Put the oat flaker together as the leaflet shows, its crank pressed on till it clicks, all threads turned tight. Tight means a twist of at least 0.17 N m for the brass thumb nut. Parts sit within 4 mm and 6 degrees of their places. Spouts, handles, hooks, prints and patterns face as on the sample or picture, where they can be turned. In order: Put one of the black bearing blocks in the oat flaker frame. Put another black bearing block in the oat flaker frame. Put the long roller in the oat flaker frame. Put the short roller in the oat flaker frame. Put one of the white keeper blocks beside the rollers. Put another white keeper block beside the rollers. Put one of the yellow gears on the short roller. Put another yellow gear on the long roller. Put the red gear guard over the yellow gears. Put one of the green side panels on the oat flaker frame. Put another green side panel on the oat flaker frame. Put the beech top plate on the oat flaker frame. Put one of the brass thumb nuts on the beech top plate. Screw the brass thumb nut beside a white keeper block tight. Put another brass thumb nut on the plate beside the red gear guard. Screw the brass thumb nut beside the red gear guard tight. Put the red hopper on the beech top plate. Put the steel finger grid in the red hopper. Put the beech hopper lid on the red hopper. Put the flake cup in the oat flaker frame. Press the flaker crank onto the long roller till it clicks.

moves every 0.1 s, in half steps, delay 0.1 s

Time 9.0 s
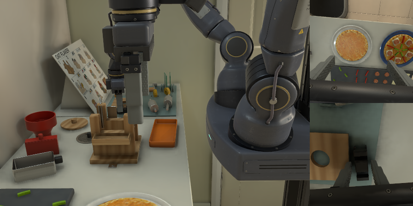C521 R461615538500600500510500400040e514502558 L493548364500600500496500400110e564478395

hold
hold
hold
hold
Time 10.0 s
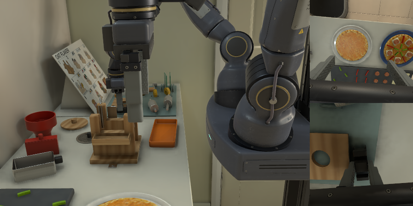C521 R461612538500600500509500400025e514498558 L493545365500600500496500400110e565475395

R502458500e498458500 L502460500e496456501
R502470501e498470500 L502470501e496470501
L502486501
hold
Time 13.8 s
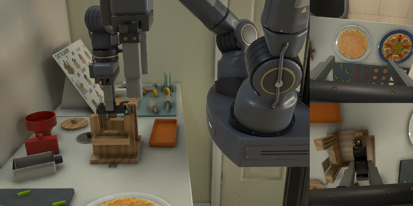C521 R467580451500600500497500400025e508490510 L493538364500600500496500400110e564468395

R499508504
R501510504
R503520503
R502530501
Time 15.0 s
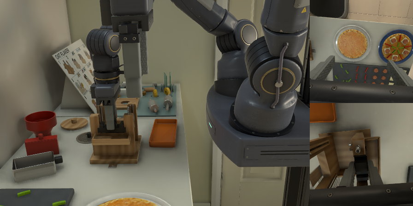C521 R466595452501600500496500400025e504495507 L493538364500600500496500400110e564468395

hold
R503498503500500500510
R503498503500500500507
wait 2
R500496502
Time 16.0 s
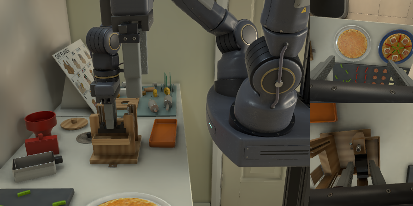C521 R466591453500600500496500400032e506493510 L493538364500600500496500400110e564468395

R504470594e519468571
R505482608e523470577
R504492612500502500500
R504494610
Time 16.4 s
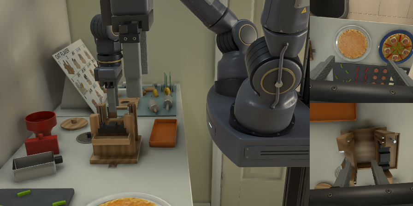C521 R467586472500600500496500400040e510486526 L493538364500600500496500400110e564468395

R504498612500502500500
R505498614
R504500612500502500500
R505500614
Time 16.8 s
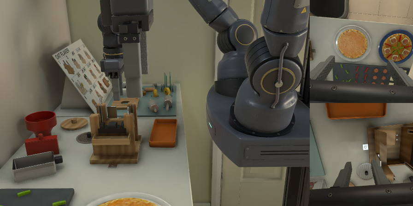C521 R467586495500600499495499400040e517482540 L493538364500600500496500400110e564468395

R504502612502502500500
R504504610
R504504610500502500500
R504504612500502500500
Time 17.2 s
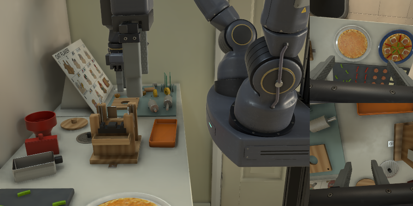C521 R468587518500600500493500400040e523481550 L493538364500600500496500400110e564468395

R504504612500502500500
R504506612e523506546
R504508612500504500500
R505508614
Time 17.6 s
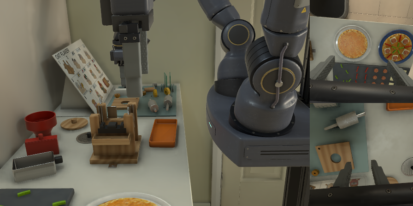C521 R468588541501600499492499400040e528482559 L493538364500600500496500400110e564468395

R504510610
R504510612502502501500
R504512612
R503514608
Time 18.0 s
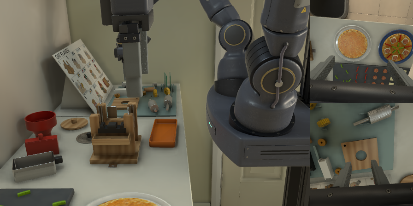C521 R469590564500600500490500400040e531484566 L493538365500600500496500400110e564468395

R505516608500502500500
R506518610
R505522608500502500500
R503528606
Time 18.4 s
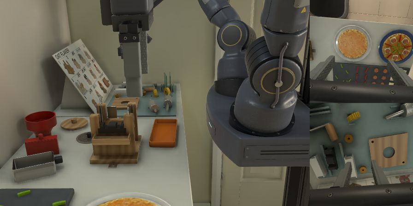C521 R469594587500600500489500401040e531490574 L493538365500600500496500400110e564468395

R502536596
R504544583e489550540
R503544549e490540529
R503536520502502501500e492526516
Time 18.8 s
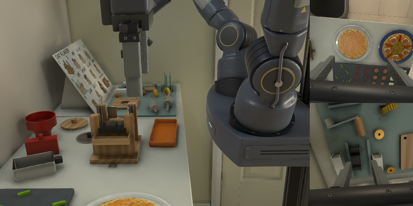C521 R470602606500600499489499401040e528499581 L493538365500600500496500400110e564468395

R500520502
hold
R501498498500500500500
hold
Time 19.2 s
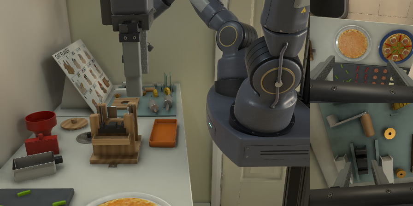C521 R470606607500600500488500401040e528501582 L493538365500600500496500400110e564468395

hold
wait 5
R503504497
R503514497
R504528499
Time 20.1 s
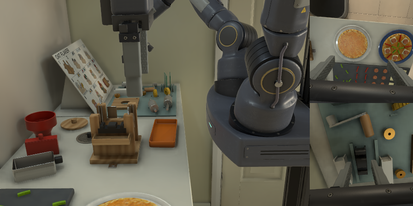C521 R470607607500600500488500401040e527501582 L493538365500600500496500400110e564468395

R502538500500498500500
R502534500
R502522500
R502510500
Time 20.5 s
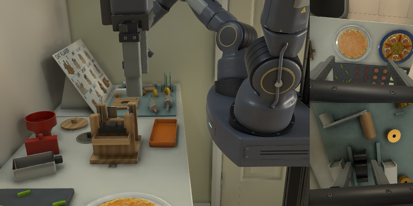C521 R470614607500600500489500401040e525505583 L493538365500600500496500400110e564468395

R502502500
hold
R502498500500500500482
R502498500
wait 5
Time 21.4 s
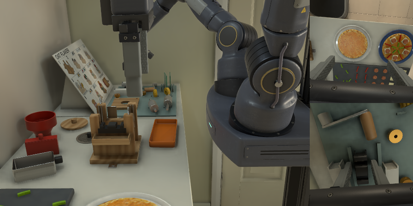C521 R470615607500600500489500401040e525505584 L493538365500600500496500400110e564468395

hold
hold
hold
R502482500
R501466496
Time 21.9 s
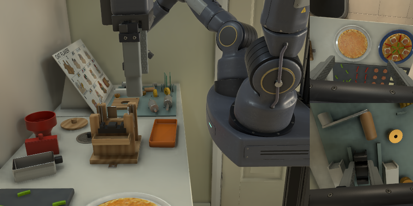C521 R470614607501600500489500401026e525505583 L493538365500600500496500400110e564468395

R502448473
R503440444
R503444417
R502456399
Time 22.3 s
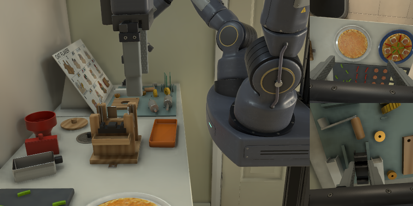C521 R470603597500600500489500401026e529495578 L493538365500600500496500400110e564468395

R504466388500498500500
R504470388
R504472388500498500500 L502498500
R502474388500498498500
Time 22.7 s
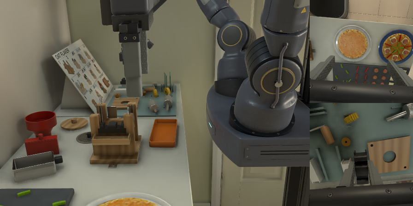C521 R471597574500600501490501401026e530487569 L493538365500600500496500400110e564468395

R504476386
R504478388498496500500
R504476386
R504476386e493486469
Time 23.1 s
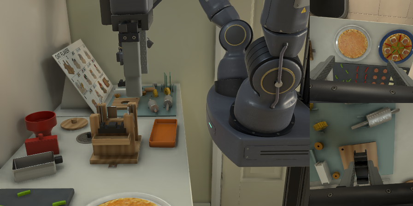C521 R471592551500600500492500400026e529482560 L493538365500600500496500400110e564468395

R504476386500498500500
R503478390
R504478386
R504478388500498500500
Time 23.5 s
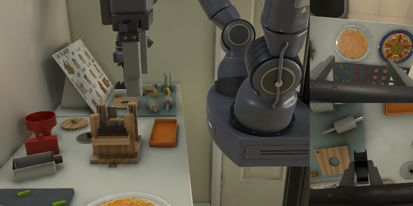C521 R471588527500600501493501400026e526480553 L493538364500600500496500400110e564468395

R504476386498496500500
R503476390
R500476389
R501474391500498500500
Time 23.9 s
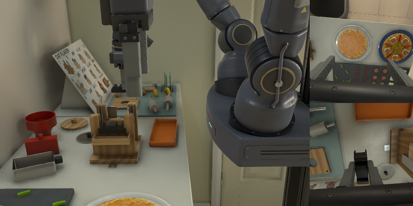C521 R471583503500600500495500400026e522479543 L493538364500600500496500400110e564468395

R501474391
R500472389e473512447
R495476394498498500500e470516445
R491486412
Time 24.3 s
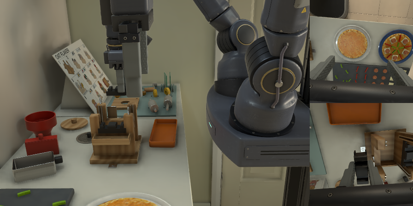C521 R471578481500600500496500400026e517481531 L493538364500600500496500400110e564468395

R493504444
R497522478500500500500
R499520502
hold
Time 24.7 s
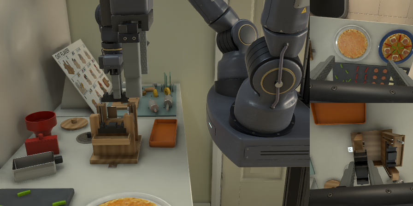C521 R469581473501600500496500400026e513484526 L493538364500600500496500400110e564468395

hold
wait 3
R503498503
R503498505
hold
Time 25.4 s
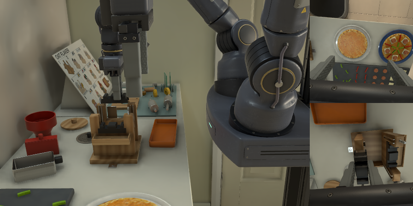C521 R469581474501600500496500400026e513483526 L493538364500600500496500400110e564468395

hold
R500500502
hold
R502500501
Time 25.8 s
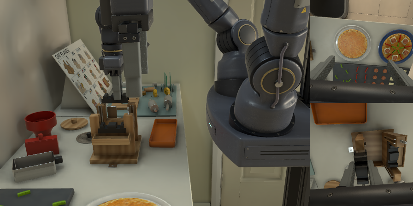C521 R469581474501600500496500400026e513484526 L493538364500600500496500400110e564468395

R504502501500498500500
R504508501
R502514501
R503522503
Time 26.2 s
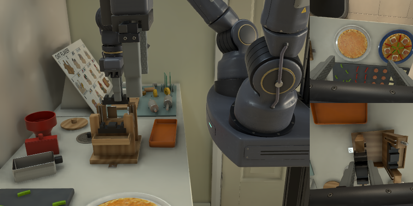C521 R469583474501600500497500400026e513484526 L493538364500600500496500400110e564468395

R502534501
R500544502
R500546502
R500540502499500502500
